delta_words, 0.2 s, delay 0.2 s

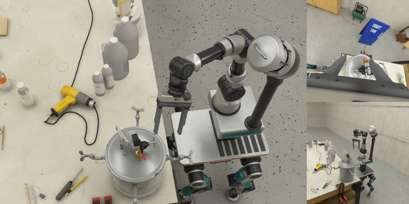R 82 1408 726, -15 82 -54, -96 -26 -12, 90. Camera 2845, 1 85 52, 100 -2 0

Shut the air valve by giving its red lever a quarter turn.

done
